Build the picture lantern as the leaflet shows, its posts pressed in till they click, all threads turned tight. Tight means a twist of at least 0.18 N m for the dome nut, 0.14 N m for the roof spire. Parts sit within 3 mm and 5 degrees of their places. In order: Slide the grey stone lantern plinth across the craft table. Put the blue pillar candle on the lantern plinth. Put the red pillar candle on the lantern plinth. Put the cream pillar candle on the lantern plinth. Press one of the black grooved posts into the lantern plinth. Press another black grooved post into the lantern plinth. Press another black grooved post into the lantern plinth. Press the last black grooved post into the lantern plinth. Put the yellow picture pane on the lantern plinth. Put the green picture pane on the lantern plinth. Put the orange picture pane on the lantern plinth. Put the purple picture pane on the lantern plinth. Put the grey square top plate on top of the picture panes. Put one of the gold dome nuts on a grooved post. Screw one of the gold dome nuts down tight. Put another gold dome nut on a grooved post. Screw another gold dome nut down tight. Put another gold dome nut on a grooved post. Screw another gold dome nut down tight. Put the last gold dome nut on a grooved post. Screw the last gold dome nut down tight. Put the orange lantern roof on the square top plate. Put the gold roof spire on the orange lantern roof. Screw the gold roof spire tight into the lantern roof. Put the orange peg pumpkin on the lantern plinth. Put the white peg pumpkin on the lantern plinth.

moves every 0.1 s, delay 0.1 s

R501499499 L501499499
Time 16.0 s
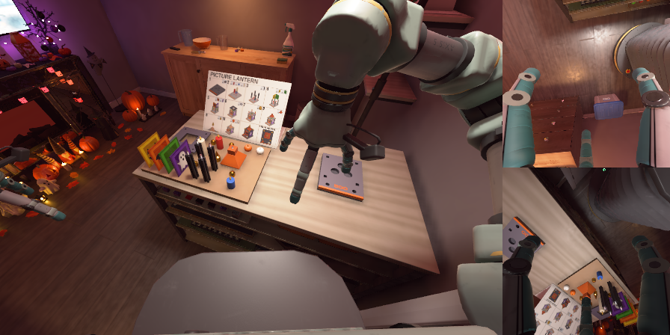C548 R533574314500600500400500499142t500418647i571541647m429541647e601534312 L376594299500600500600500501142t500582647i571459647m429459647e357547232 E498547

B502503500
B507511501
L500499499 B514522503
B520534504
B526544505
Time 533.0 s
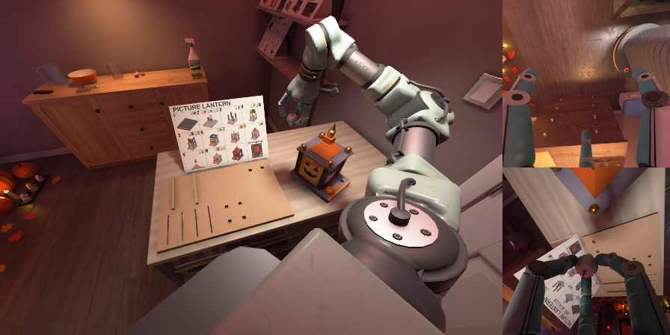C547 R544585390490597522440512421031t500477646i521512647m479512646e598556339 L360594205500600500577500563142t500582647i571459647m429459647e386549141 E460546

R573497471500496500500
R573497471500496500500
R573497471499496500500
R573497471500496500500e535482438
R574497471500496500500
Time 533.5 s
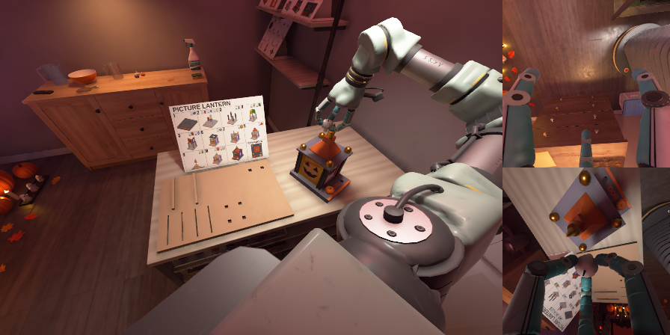C547 R571584380489597522445512418031t500477646i521512647m479512646e618545315 L359594205500600500577500563142t500582647i571459647m429459647e386549142 E460546

R574498471500496500500
R574500471499496500500
R573504473499496500500
R568516477500496500500e513502456
R561530482500496500500
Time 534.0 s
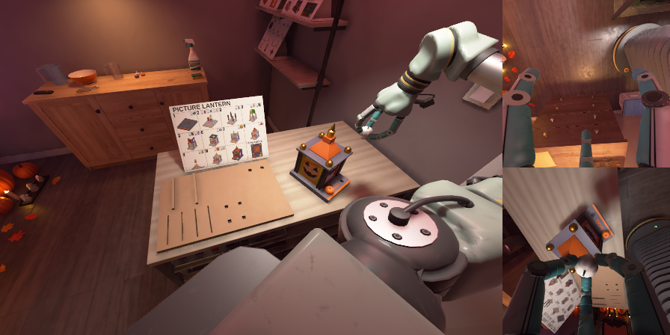C547 R599585369487597521449512415031t500477646i521512647m479512646e627540293 L359594205500600500577500563142t500582647i571459647m429459647e385549142 E460546

R543548492500496500500
R525562501500496499500
R507570510500496499500i490494496m507494497e501529509
R495573515500496499500t500508497i488494495m508494496e499532515
R488573517500496500500t500509496i487493494m510493495
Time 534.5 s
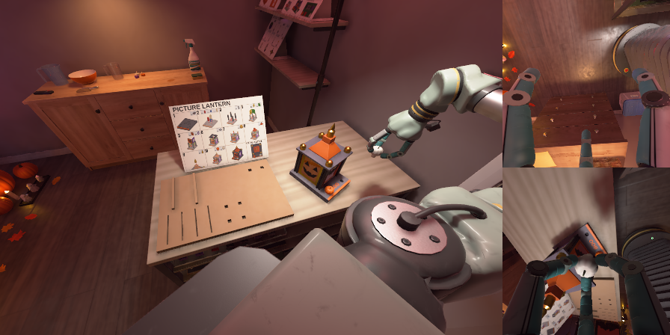C547 R612605367486597520454512412031t500477646i521512647m479512646e630546286 L359594206500600500578500563142t500582647i571459647m429459647e385549142 E460546

R485572518500496500500i488493495
R485572518500496500500
R485570517501496499500t500509497i489493495e490524528
R488560514
R490547511501497500500
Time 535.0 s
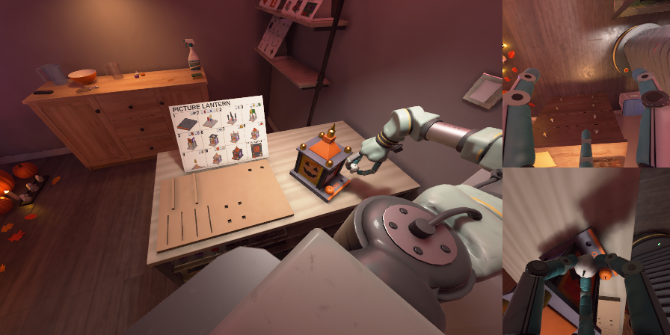C547 R607634375485597519459511410031t500477646i520512647m479511646e628557296 L359594205500600500577500563142t500582647i571459647m429459647e385549142 E460546

R494528507
R497514503
hold
Rt500507498i493495497m507496498
hold
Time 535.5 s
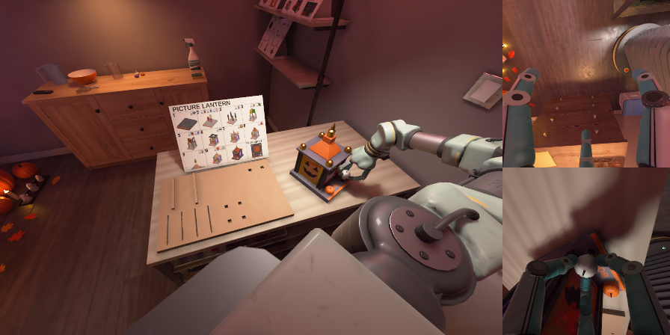C547 R605644377485597519461512409031t500477647i520512647m479511646e625561301 L359593205500600500578500563142t500582647i571459647m429459647e385549142 E460546

Rm507496497
Rt500507497i493494497
hold
hold
R499499499
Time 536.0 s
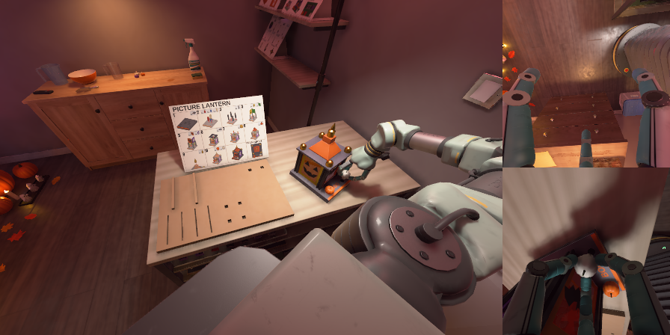C547 R605644377485597519461512409031t500477647i521512647m479512646e625561301 L359593205500600500577500563142t500582647i571459647m429459647e385549142 E460546

hold
hold
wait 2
R501505499
R501511498
R501511498
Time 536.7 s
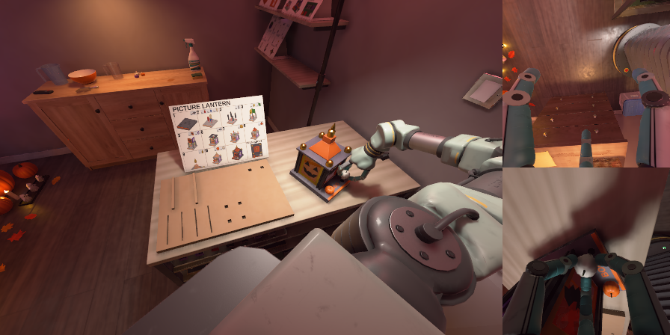C547 R605644377485597519461512409031t500477647i521512647m479512646e625561302 L359593205500600500578500563142t500582647i571459647m429459647e385549142 E460546

hold
R500502499
hold
hold
hold
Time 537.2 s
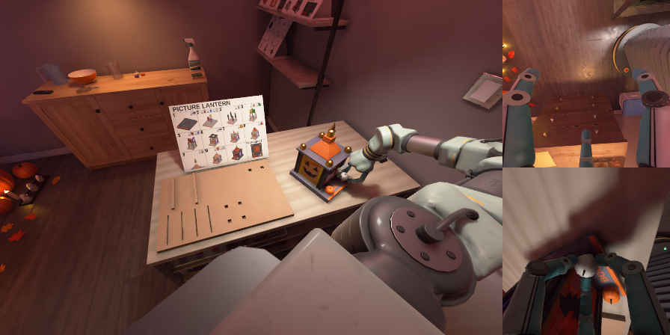C547 R605647377485597519461512409031t500477647i521512647m479512646e625562302 L359593205500600500578500563142t500582647i571459647m429459647e385549142 E460546

hold
R501499499
R501500499
R501502499
R501504499
R501505500
R500506500
R500507499
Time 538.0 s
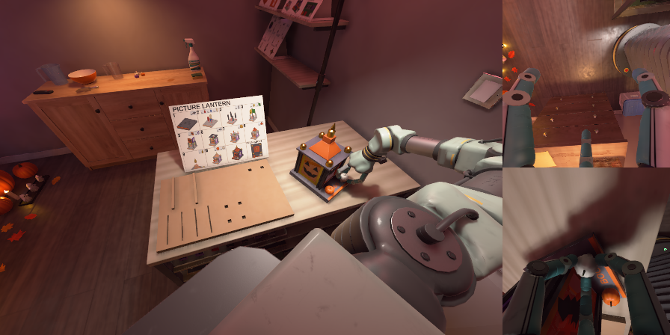C547 R605649377485597519461512409031t500477647i521512647m479512646e625562303 L359593205500600500577500563142t500582647i571459647m429459647e385549142 E460546

R500507499
R500505499
R500503499
R500499499t500508497i490495496m508495497
hold
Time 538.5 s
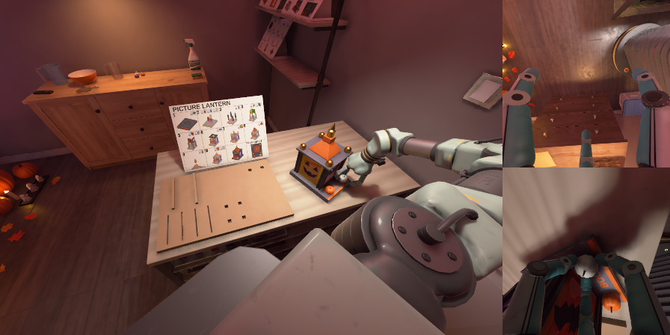C547 R605651377485597519461512409031t500477646i521512647m479512646e624562304 L359594205500600500577500563142t500582647i571459647m429459647e385549142 E460546

hold
Ri490494496
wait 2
R500499499t500507498i492495497m507495497
Rt500503499i497498499m503498499
Rt500499500i501500500m499500500
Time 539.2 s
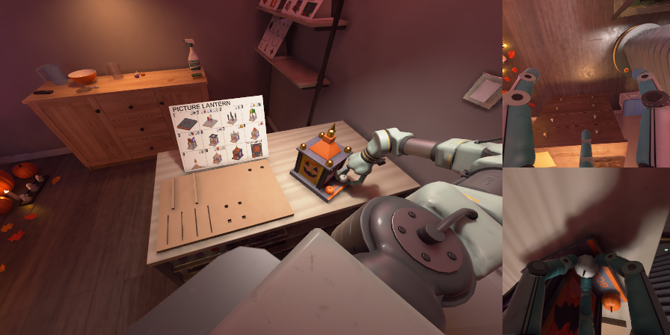C547 R605651377485597519461512409031t500477646i521512647m479512646e624562304 L359593205500600500578500563142t500582647i571459647m429459647e385549142 E460546

R501497499t500498500i502501500m498501500
R503488496t500497500i503502500m497502500
R507478493t500500499i499500500m500500499
R517468486t500497500i503502500m497502500
R528464479t500488500i510506499m490506500
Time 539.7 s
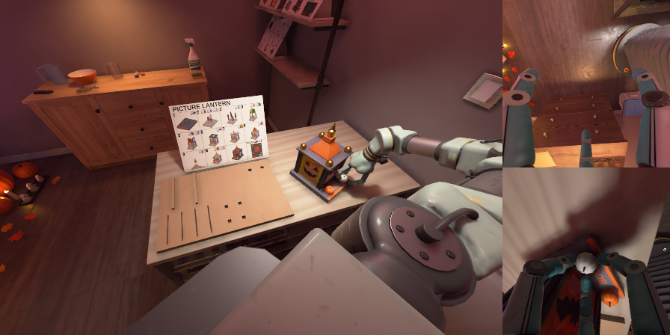C547 R606647376485597519461512409036t500474646i523513647m477513646e625561302 L359593205500600500577500563142t500582647i571459647m429459647e385549142 E460546

R538463474t500480501i517510500m482511501
R544466471t500481500i516509500e512489463
R547469471i511506500m489506500e511490463
R547473471e509491466
R542481474
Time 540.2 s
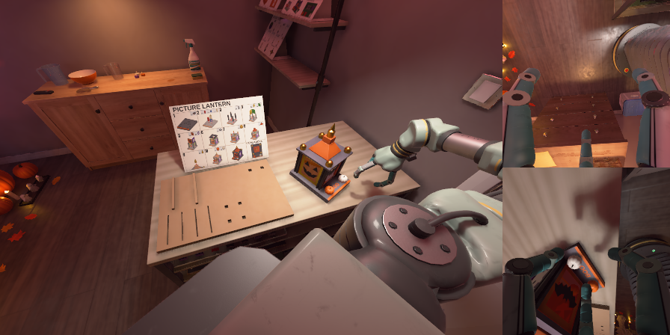C547 R620635366485597519461512409077t500453647i540523647m460523647e630557289 L359594205500600500577500563142t500582647i571459647m429459647e385549142 E460546

R534488478
R522494486
R512498492
hold
hold
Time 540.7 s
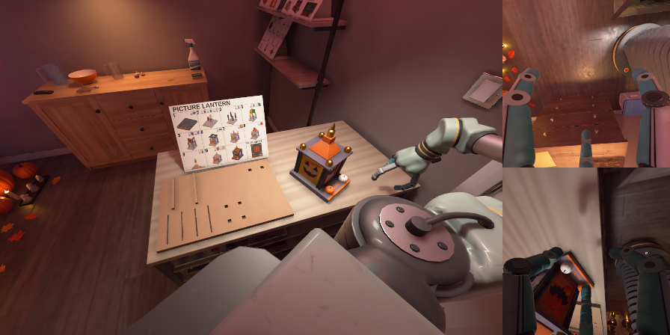C547 R631631360485597519461512409080t500452647i541524647m459524646e631555282 L359593206500600500577500563142t500582647i571459647m429459647e385549142 E460546

R500499499
hold
hold
hold
hold
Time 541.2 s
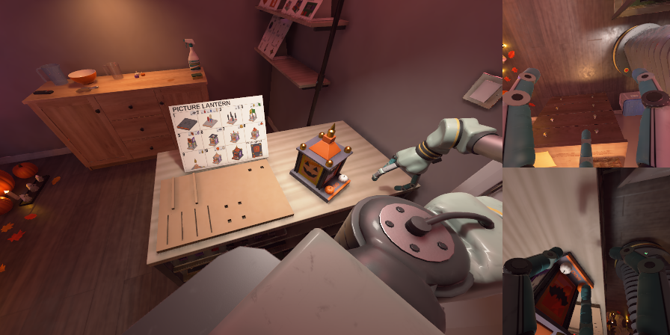C547 R631631359485597519461512409080t500452647i541524647m459524646e631555281 L359593206500600500578500563142t500582647i571459647m429459647e385549142 E460546

hold
hold
hold
hold
hold
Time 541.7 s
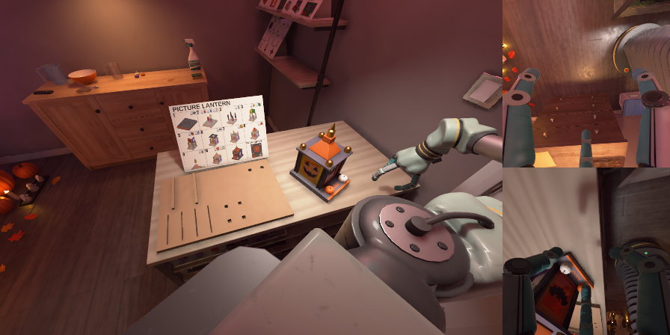C547 R631631359485597519461512409080t500452647i541524647m459524646e631555281 L359593206500600500578500563142t500582647i571459647m429459647e385549142 E460546

done
